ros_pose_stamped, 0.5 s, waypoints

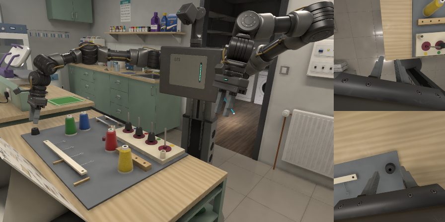R 658 -577 86, 25 -5 -97, -20 -98 0, 54. L 472 310 266, 19 -10 -98, -48 -88 0, 30. Base. Camera 1160 506 476, -82 -49 -30, -53 85 4
right_pose: {position: {x: 0.6576, y: -0.5767, z: 0.0856}, orientation: {x: 0.987, y: -0.097, z: 0.129, w: 0.015}}
right_gripper: {position: 0.0542}
left_pose: {position: {x: 0.4723, y: 0.3102, z: 0.2658}, orientation: {x: 0.964, y: -0.246, z: 0.103, w: 0.026}}
left_gripper: {position: 0.0299}
base: {forward: 0.0000, left: 0.0000, turn_left: 0.000}

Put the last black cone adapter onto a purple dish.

right_pose: {position: {x: 0.6588, y: -0.5762, z: 0.0299}, orientation: {x: 0.987, y: -0.097, z: 0.130, w: 0.015}}
left_pose: {position: {x: 0.4722, y: 0.3100, z: 0.2657}, orientation: {x: 0.963, y: -0.246, z: 0.103, w: 0.026}}
base: {forward: 0.0002, left: 0.0000, turn_left: 0.000}
